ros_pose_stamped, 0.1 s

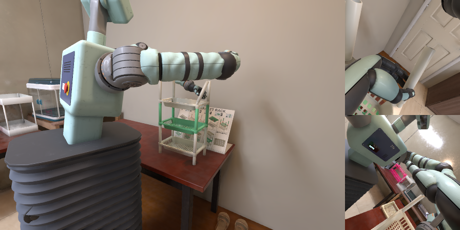R 482 -121 1073, -35 31 -88, -66 59 47, 24, tips 47 87 63, 22 118 84, 4 129 85. L 527 -137 1003, -61 -73 -31, -79 51 34, 12, tips 13 -24 105, 20 -49 105, 5 -47 105. Base. Camera -145 -707 1109, 62 74 -24, 77 -64 2
right_pose: {position: {x: 0.4817, y: -0.1207, z: 1.0733}, orientation: {x: 0.394, y: -0.887, z: -0.220, w: 0.099}}
right_gripper: {position: 0.0239}
right_thumb: {thumb_x: 0.0470, thumb_y: 0.0872, thumb_z: 0.0625}
right_index: {index_x: 0.0223, index_y: 0.1184, index_z: 0.0842}
right_middle: {middle_x: 0.0037, middle_y: 0.1290, middle_z: 0.0852}
left_pose: {position: {x: 0.5266, y: -0.1372, z: 1.0030}, orientation: {x: 0.470, y: -0.658, z: 0.147, w: 0.569}}
left_gripper: {position: 0.0118}
left_thumb: {thumb_x: 0.0126, thumb_y: -0.0236, thumb_z: 0.1046}
left_index: {index_x: 0.0196, index_y: -0.0486, index_z: 0.1055}
left_middle: {middle_x: 0.0050, middle_y: -0.0473, middle_z: 0.1055}
base: {forward: 0.0000, left: 0.0000, turn_left: 0.000}

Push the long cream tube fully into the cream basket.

right_pose: {position: {x: 0.4819, y: -0.1208, z: 1.0649}, orientation: {x: 0.394, y: -0.887, z: -0.220, w: 0.099}}
right_gripper: {position: 0.0241}
right_thumb: {thumb_x: 0.0466, thumb_y: 0.0869, thumb_z: 0.0620}
right_index: {index_x: 0.0227, index_y: 0.1212, index_z: 0.0804}
left_pose: {position: {x: 0.5278, y: -0.1381, z: 1.0029}, orientation: {x: 0.463, y: -0.666, z: 0.160, w: 0.563}}
left_gripper: {position: 0.0000}
left_thumb: {thumb_x: 0.0129, thumb_y: -0.0396, thumb_z: 0.1002}
left_index: {index_x: 0.0183, index_y: -0.0415, index_z: 0.1023}
left_middle: {middle_x: 0.0043, middle_y: -0.0394, middle_z: 0.1015}
